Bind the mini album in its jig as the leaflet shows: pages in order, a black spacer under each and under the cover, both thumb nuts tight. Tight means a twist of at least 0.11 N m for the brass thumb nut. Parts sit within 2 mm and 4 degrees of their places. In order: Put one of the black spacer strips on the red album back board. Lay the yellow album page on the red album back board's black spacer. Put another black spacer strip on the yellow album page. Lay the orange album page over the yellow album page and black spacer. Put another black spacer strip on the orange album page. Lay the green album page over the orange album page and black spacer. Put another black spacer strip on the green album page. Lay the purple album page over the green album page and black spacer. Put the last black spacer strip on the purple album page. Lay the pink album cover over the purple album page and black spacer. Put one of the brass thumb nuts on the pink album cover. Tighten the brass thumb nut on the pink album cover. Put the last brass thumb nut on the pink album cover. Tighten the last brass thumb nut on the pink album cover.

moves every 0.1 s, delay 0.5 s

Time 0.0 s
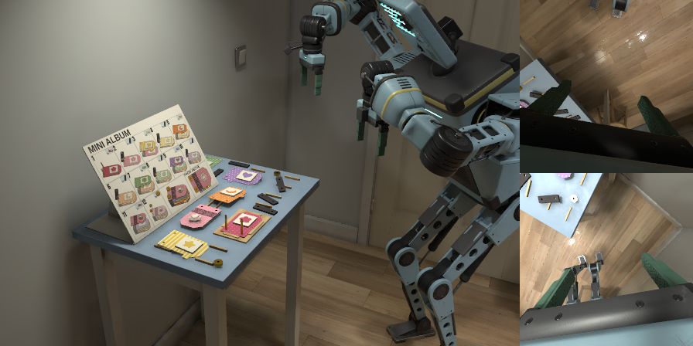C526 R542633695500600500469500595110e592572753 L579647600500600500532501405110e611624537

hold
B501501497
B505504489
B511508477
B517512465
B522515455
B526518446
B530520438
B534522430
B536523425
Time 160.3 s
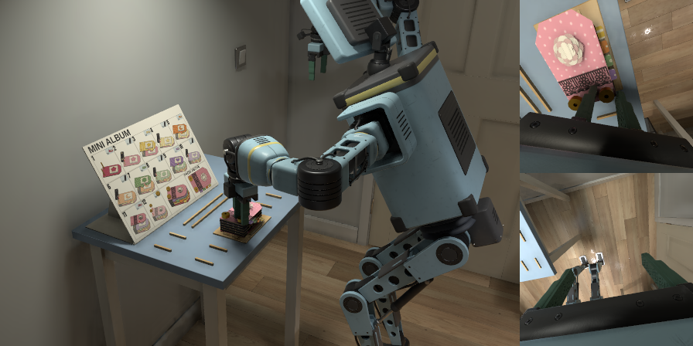C526 R554633741500600500546500589110e630570746 L486687563500600500560500420031e532628501

hold
L500500500500498500500
hold
hold
L501500500500525500481
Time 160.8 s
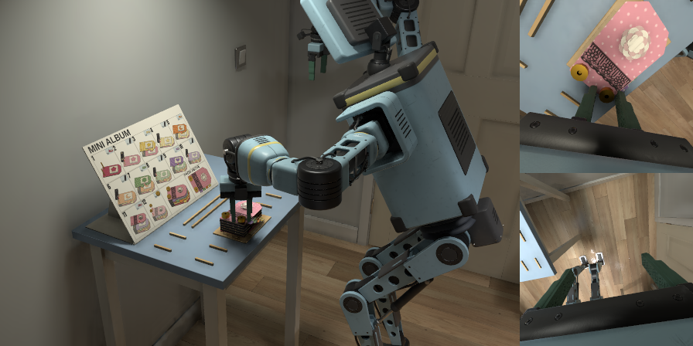C526 R554633741500600500546500589110e630570746 L486687563500600500599500515031e532627501

L501500500500549500500
L500500500500559500500
L500500500500559500500
L500500500500559500500
L500500500500560500500
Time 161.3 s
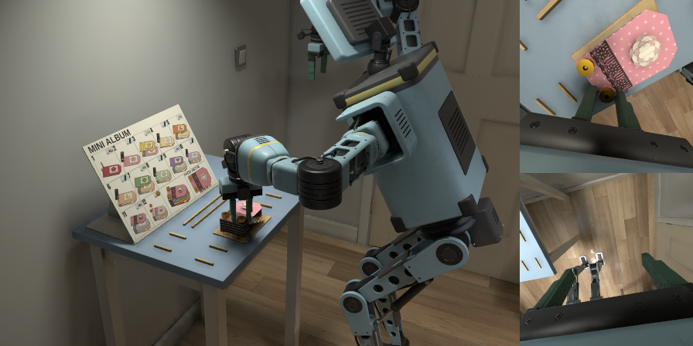C526 R554633741500600500546500589110e630570746 L486687563499600500596500526031e532627501

L500500500500560500500
L500500500500559500500
L500500500500559500500
L500500500500560500500
L500500500500560500500
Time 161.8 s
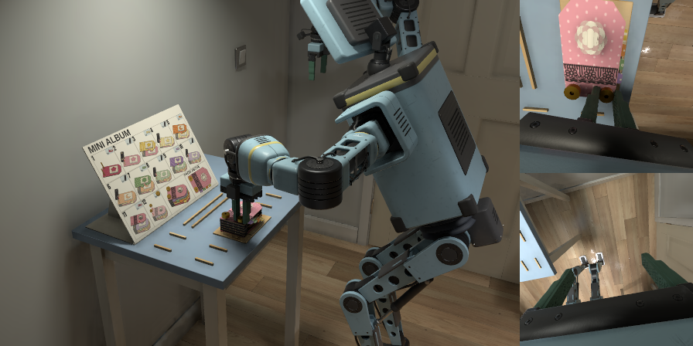C526 R554633741500600500546500589110e630570746 L486687563499600500574501433022e532627501

L500500500500558500500
L500500500500559500500
L500500500500560500500
Re499500500 L500500500500559500500e500504500
L500500500500559500500
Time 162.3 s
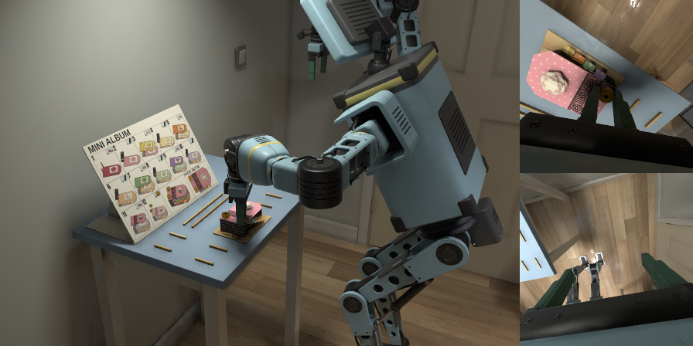C526 R554633741500600500546500589110e630570746 L486688563499600500474500403022e532627501

L500500500500564500500
L500500500500563500500
L500500500500560500500
L500500500500559500500
L500500500500559500500
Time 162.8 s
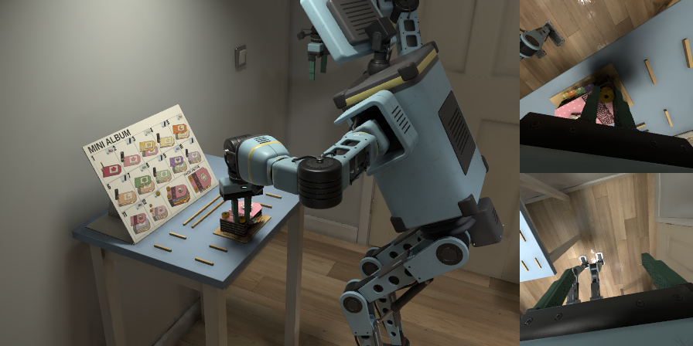C526 R554633741500600500546500589110e630570746 L486688563499600501403500474022e532627501

L500500500500560500500
L500500500500560500500
L500500500500559500500
L500500500500559500500
L500500500500556500514
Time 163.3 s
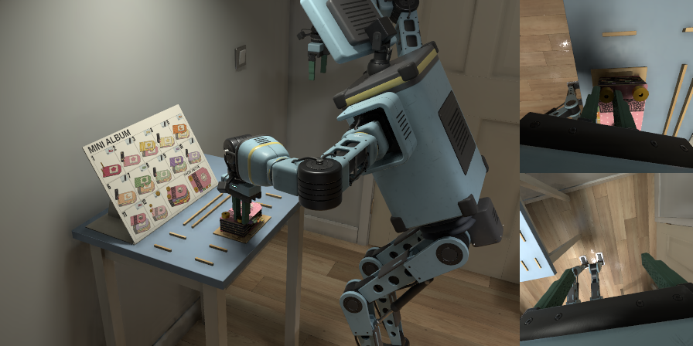C526 R554633741500600500545500589110e630570746 L486688563500600501436499576022e532628501

L500500500500538500509
L500500500500513500500
L500500500500481500500
L500500500500454500500
L500500500500442500500
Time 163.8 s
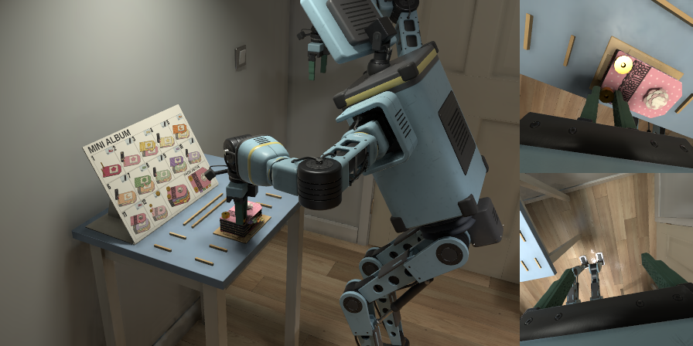C526 R554633741500600500546500589110e630570746 L486688563500600500538500593022e532627501

L500501500500441500500
L500500500500441500500
L500500500500440500500
L500500500500440500500
L500500500500440500500
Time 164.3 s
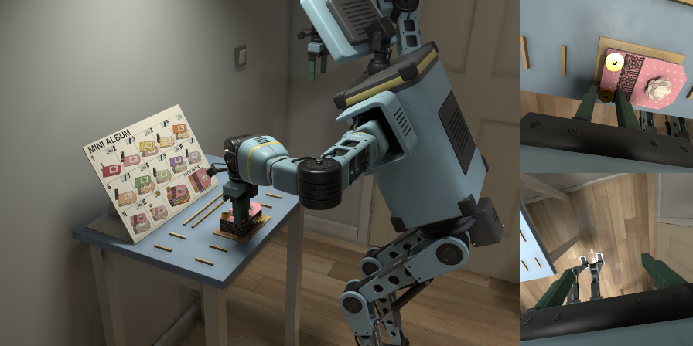C526 R554633741500600500546500589110e630570746 L486688563500600500539500592031e532627501

L500500500500440500500
L500500500500440500500
L500500500500441500500
L500500500500441500500
L500500500500441500500
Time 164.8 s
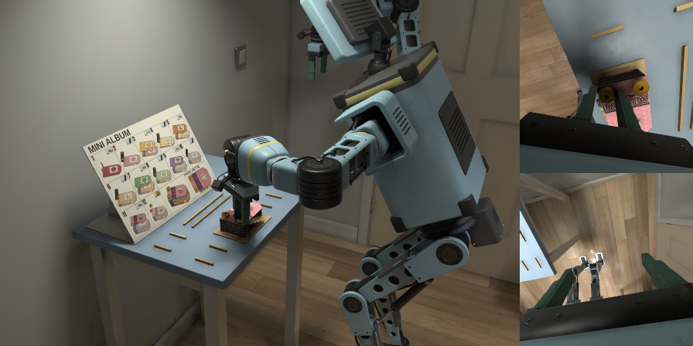C526 R554633741500600500546500589110e630570746 L486688563500600501436499577031e532627501

Re499500500 L500500500500440500500e500504500
L500500500500440500500
L499499500500436500500
L500500500500437499500
L500500500500440499500
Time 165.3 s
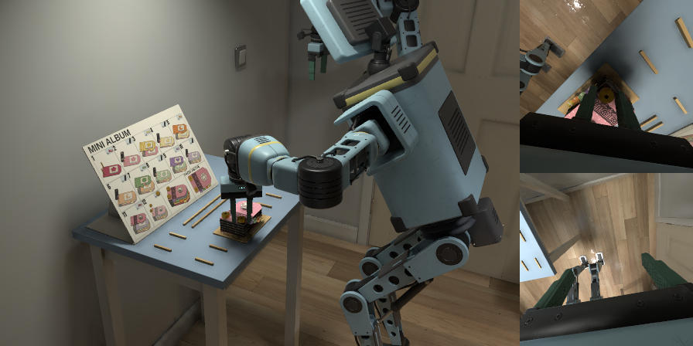C526 R554633741500600500546500589110e630570746 L486688563499600501402499478031e532627501

L501500500500440500500
L500500500500440500500
L500500500500440500500
L500500500500440500500
L500500500500441500500
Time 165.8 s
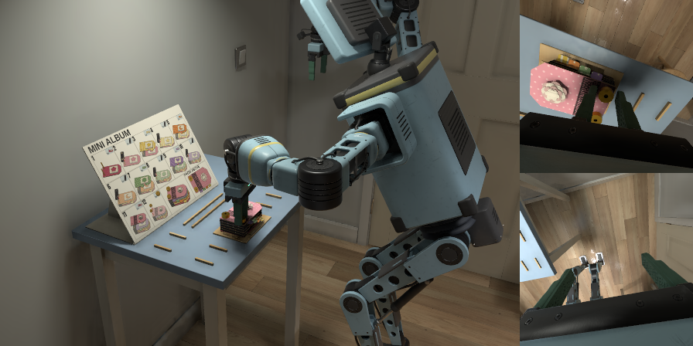C526 R554633741500600500546500589110e630570746 L486688563499600500476500403031e532628501

L500500500500441500500
L500500500500440500500
L500500500500444500500
L500500500500465500500
L500500500500487500500
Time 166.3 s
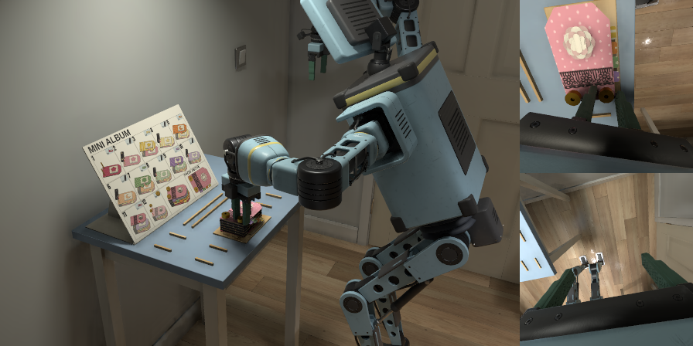C526 R554633741500600500546500589110e630570746 L486688563500600500576500435031e532627501

hold
hold
L500500500500503500481
L500501500500508500500
L500501500500527500500
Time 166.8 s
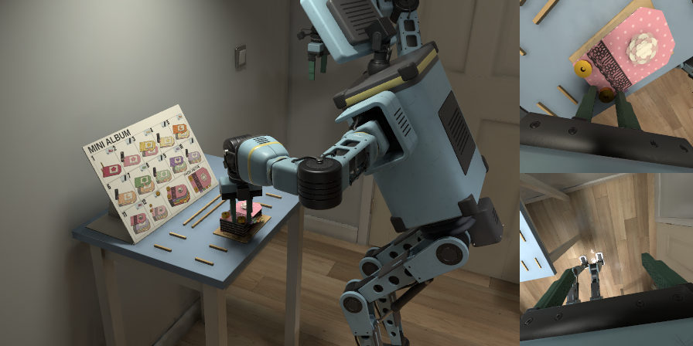C526 R554633741500600500546500589110e630570746 L486688563500600501597500524031e532627501

L500501500500547500500
L500501500500557500500
L500501500500559501500
L500501500500559501500
L500501500500559500500
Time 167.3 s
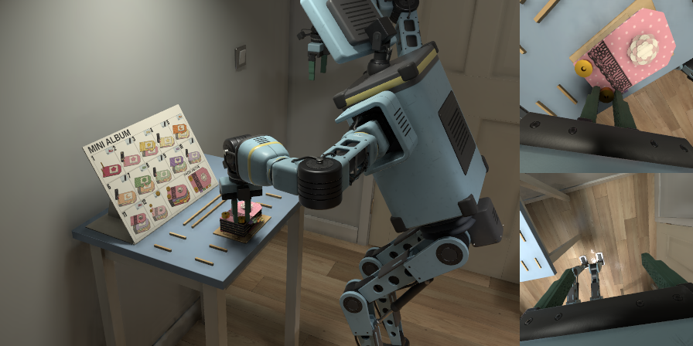C526 R554633741500600500546500589110e630570746 L486688563500600501598500521022e532627501

L500501500500559500500
L500501500500559500500
L500501500500559500500
L500501500500559500500
L500501500500559500500
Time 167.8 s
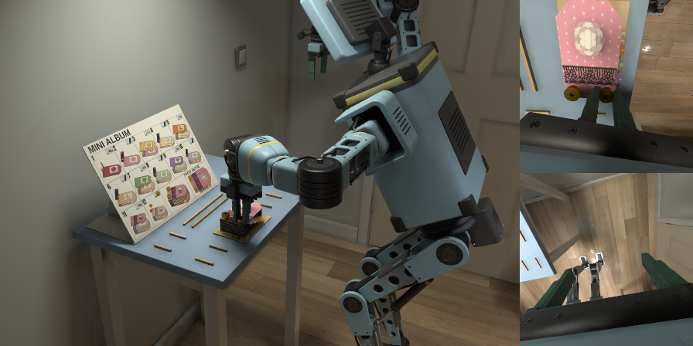C526 R554633741500600500545500589110e630570746 L486688563499600500572501430021e532627501

L500501500500558500500
L500501500500550500500
L500501500500542500500
L500501500500538500500
L500501500500537500500
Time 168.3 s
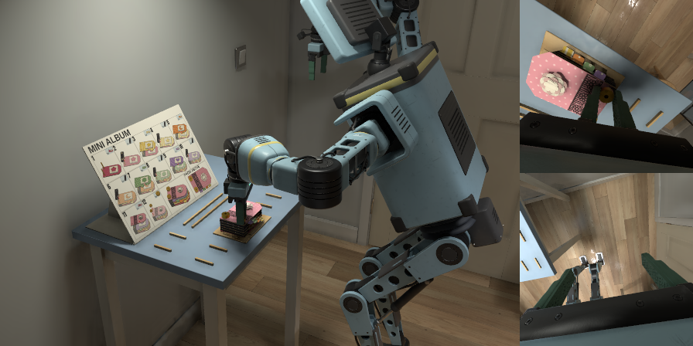C526 R554633741500600500546500589110e630570746 L486688563499600500472500404021e532627501

L500501500500537500500
L500501500500537500500
L500501500500537500500
L500501500500537499500
L500501500500537499500
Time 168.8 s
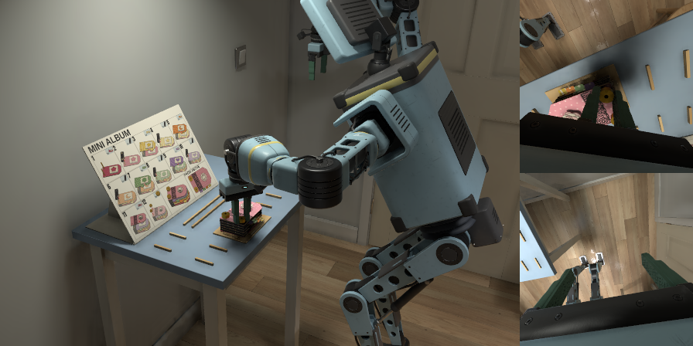C526 R554633741500600500546500589110e630570746 L486688563499600500408499461021e532627501

L500501500500537500500
L500501500500537500500
L500501500500537500500
L500501500500538500500
L500501500500537500500
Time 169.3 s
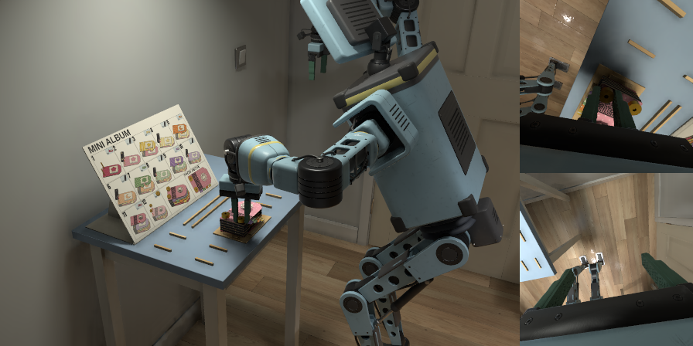C526 R554633741500600500546500589110e630570746 L486688563499600500404499528021e532626501

L500501500500537500500
L500501500500537500500
L500501500500538500500
L500501500500538500500
Re500500500 L500501500500538500500e500504500
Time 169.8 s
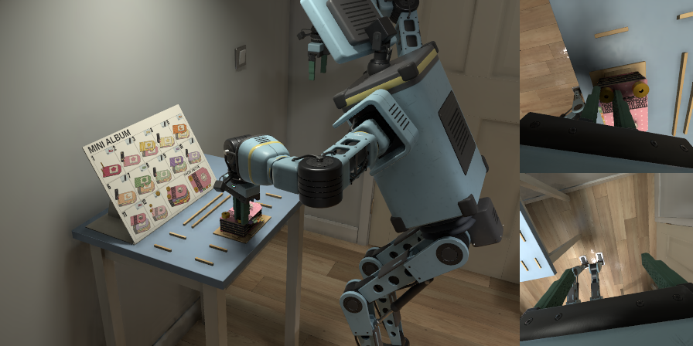C526 R554633741500600500546500589110e630570746 L486688563499600501444499583021e532626501

L500500500500500500500
hold
hold
hold
hold
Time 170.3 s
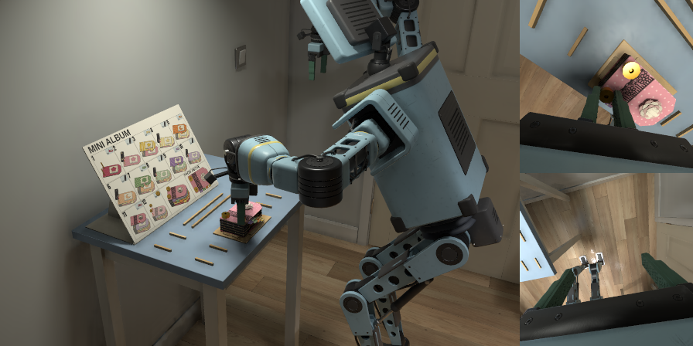C526 R554633741500600500546500589110e630570746 L486688563499600501509500600022e532626501

L499500500500501500500
L499500500500510500500
L500500500500521500500
L500500500500527500500
L500500500500526500500
L500500500500517500500
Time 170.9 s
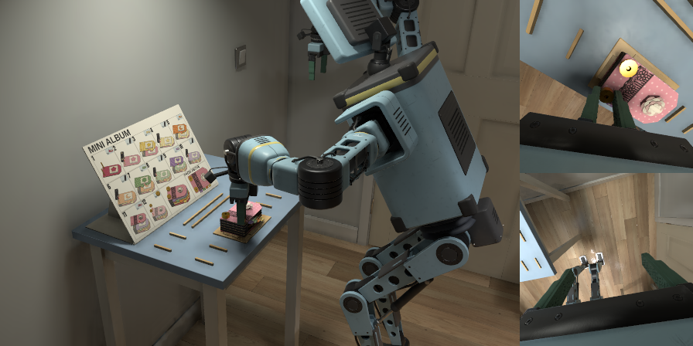C526 R554633741500600500546500589110e630570746 L486688563499600501510499600021e532627501

hold
L500500500500503500500
hold
hold
L500500500500501500514
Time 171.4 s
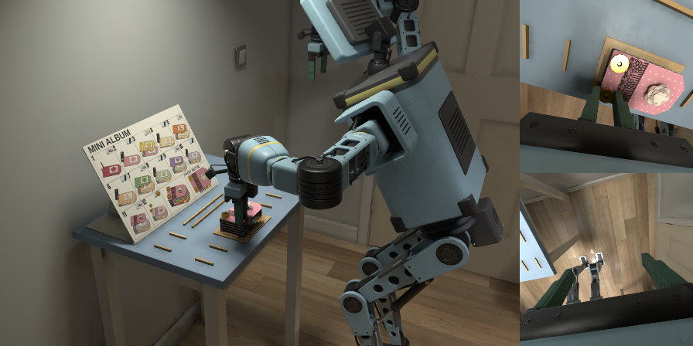C526 R554633741500600500546500589110e630570746 L486688563499600501541500591022e532627501

L500500500500501500512
hold
hold
hold
hold
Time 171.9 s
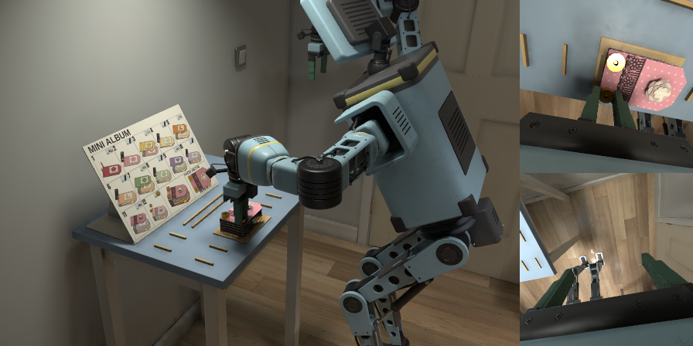C526 R554633741500600500546500589110e630570746 L486688563499600500546500589022e532627501

L500492500
L499482498500499500512
L493475486500492500500
L486472473500484500517
L480472461500477500500
L477475455500473500500
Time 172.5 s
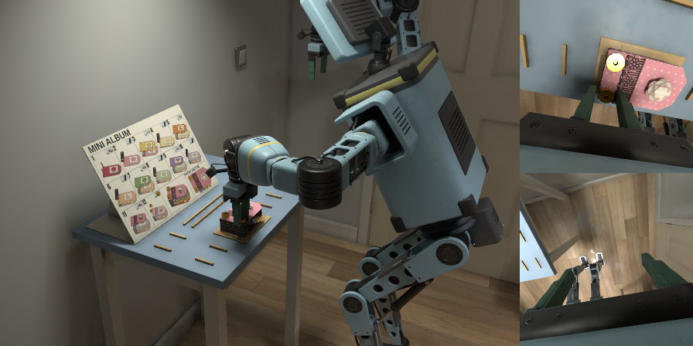C526 R554633741500600500546500589110e630570746 L486688563499600500547500588034e532627501

L477479455499473500500
L480483461499476500500
L485488470499484500500
L490492481500492500500
L495497491
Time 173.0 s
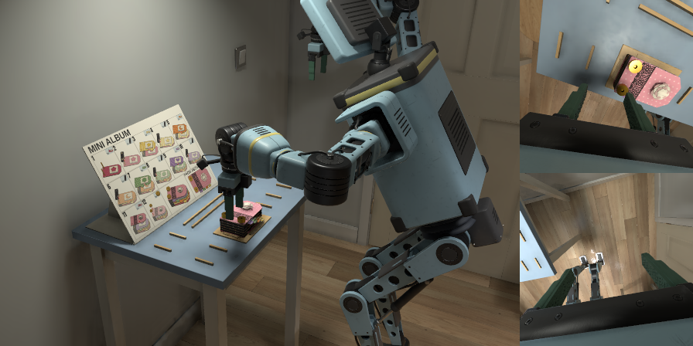C526 R554633741500600500546500589110e630570746 L481675553499600501528500596060e536623499

hold
L500500500
hold
hold
hold
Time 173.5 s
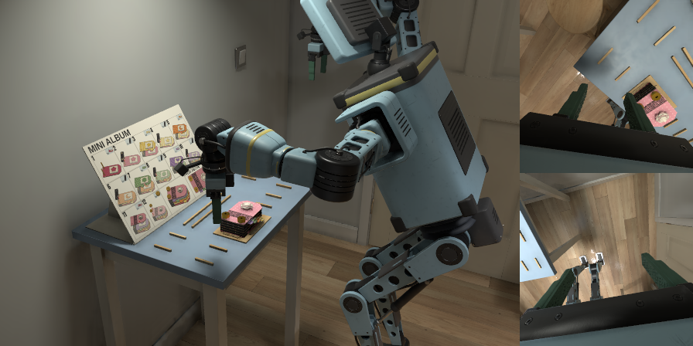C526 R554633741500600500546500589110e630571746 L471667535500600501492499600060e539621498

hold
hold
hold
hold
hold
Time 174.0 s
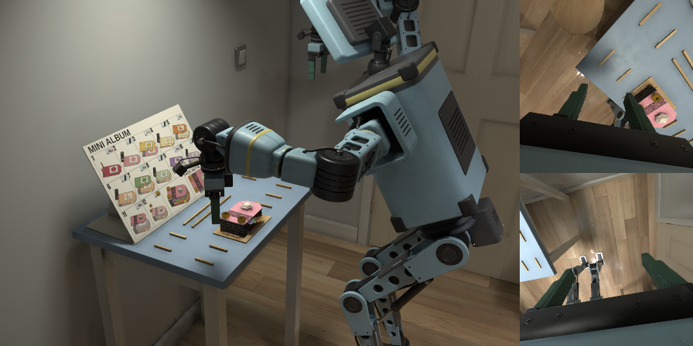C526 R554633741500600500546500589110e630571746 L471667534500600501492499600060e539621498

hold
hold
hold
hold
hold
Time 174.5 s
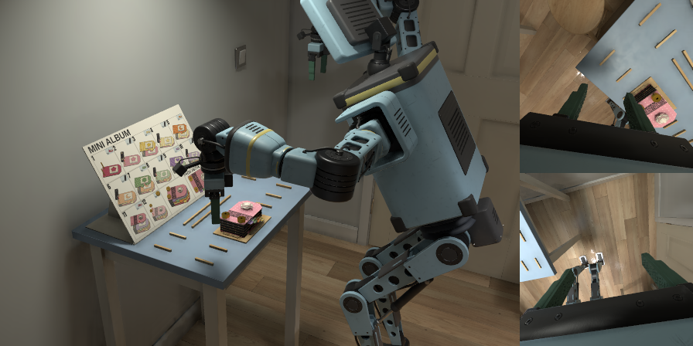C526 R554633741500600500546500589110e630570746 L471667534499600500492499600060e539621498

done
